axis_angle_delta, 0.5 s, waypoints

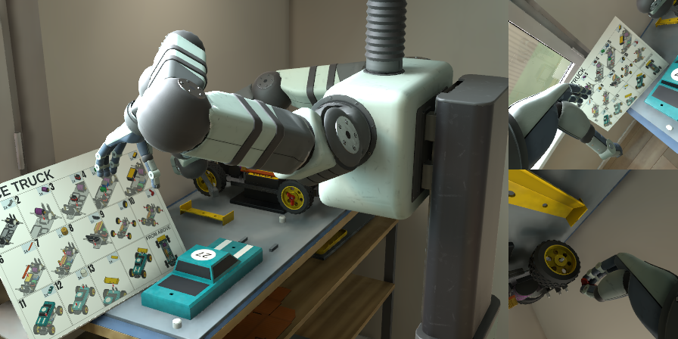R 632 -282 139, 6 -99 -8, 93 8 -35, 5, tips 12 29 105, 20 45 106, 5 47 105, -8 36 47. L 403 258 313, 0 1 -100, -98 17 1, 81, tips 13 16 99, 17 -95 101, 4 -96 102, -11 -96 99. Base. Camera -375 1210 772, 46 -82 -35, -87 -49 -1

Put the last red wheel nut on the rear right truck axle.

right position: -0.9 0.9 -5.2; rotation: -0.67 0.46 -0.59 7.3; gripper: 0.0; thumb: 0.2 1.4 -0.5; index: -0.2 -0.7 -0.3; middle: 0.0 -0.6 -0.3; ring: 0.0 -0.1 0.1
left position: 0.1 0.0 0.0; rotation: 0.67 0.75 -0.05 0.3; thumb: 0.0 0.0 0.0; index: 0.0 0.0 0.0; middle: 0.0 -0.1 0.0; ring: 0.0 0.0 0.1
base: 0.0 0.0 0.0
